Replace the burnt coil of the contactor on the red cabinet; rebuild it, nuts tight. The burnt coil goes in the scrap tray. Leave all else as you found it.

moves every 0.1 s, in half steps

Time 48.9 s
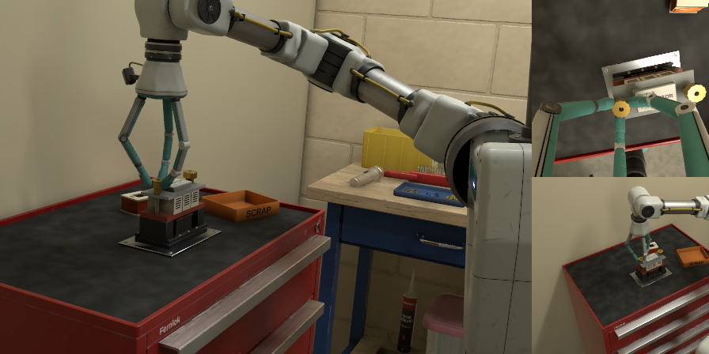C513 R462570526500600500591500542018t500485698i515509699m487506698e537517576

R501498498
Ri488492496m511499497
Rt500506498
Rt500505499i491494497m509499498
R501496498500504500500t500502499i497498499m503500499
R501496498500514500500t500499500i501500500m499500500
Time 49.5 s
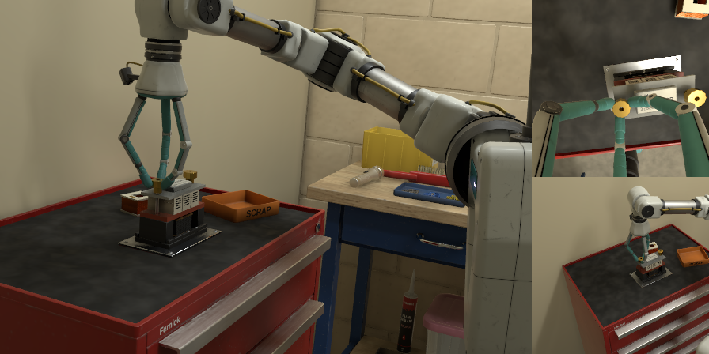C513 R462570526500600500590500545020t500484698i516509699m487507698e537517576

R501496498500556500500t500499500i501501500m499501500
R501496498500602500500t500498500i502501500m499501500e506490501
R501496498500640500500t500498500m498501500
R501496498502658500500t500497500i502501500m498501500e510478498
R501496498502666500500t500498500i501501500
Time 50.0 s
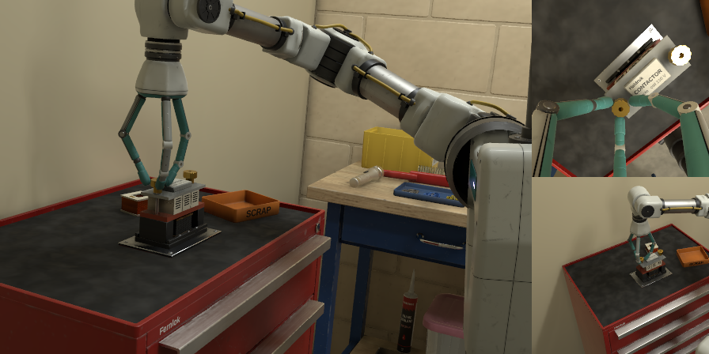C513 R462570526500600500599500485025t500481698i518510699m484508699e537514576

R503498497500668500500t500498500i501501500m498502500e509472496
R503498495500668500500t500498501m497502501
R503498497500668500500t500498501i501500500m497502501e511472495
R501498498500668500500t500498501i501500500
R501498498500668500500m499501500e510468491
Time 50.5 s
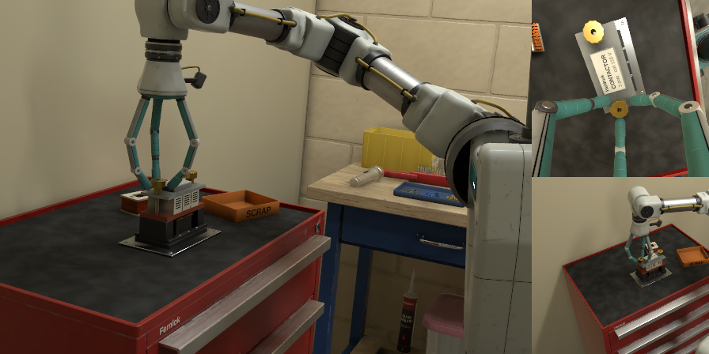C513 R462570526500600500520500402032t500478699i520511699m481511700e539509575

R501496498500668500500
R501496498500670500500e510466489
R501496496500670500500
R501498498500670500500e510468489
R501498498500668500500
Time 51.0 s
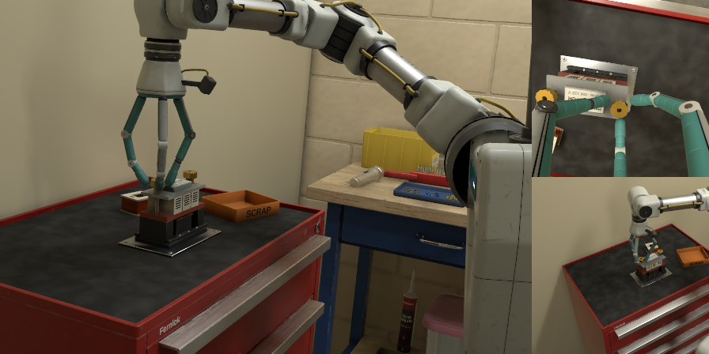C513 R462570526500600500428500431032t500477699i520511699m480511699e541502572

R501498498500668500500e511466487
R501496498500668500500
R501498496500668500500e510464483
R501496498500668500500
R503498497500668500500e511460479
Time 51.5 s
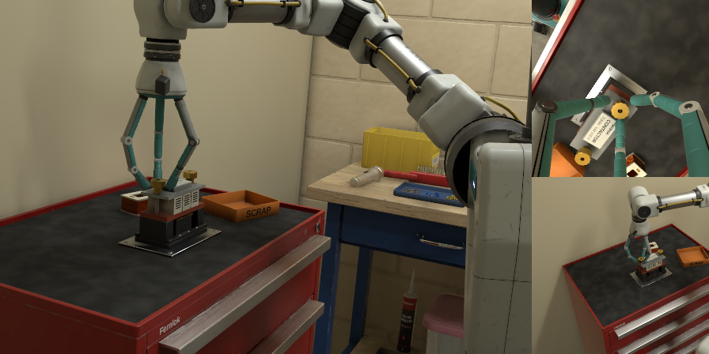C513 R462570526500600500410500544032t500477699i520511699m480511699e543495569

R501496498500670500500
R501496498500670500500e512456472
R501496498500670500500
R501498498502668500500e510454467
R503498497502668500500
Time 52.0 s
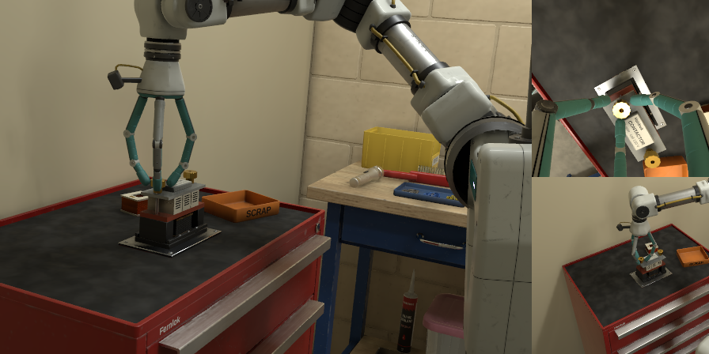C513 R462570526500600499490501599032t500477699i520511699m480511699e545487564

R501498498502660500500e511454460
R501496498500620502500
hold
hold
hold
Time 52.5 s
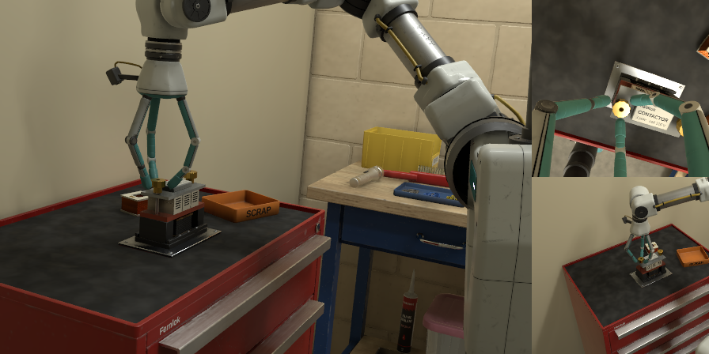C513 R462570526500600500559501580032t500477699i520511699m480511699e547480558

hold
hold
R501500498t500503500i498499500m502499500
Rt500505500i496498500m504498500
Rt500505500
R501500498500498500500t500505500i496498500m504498500
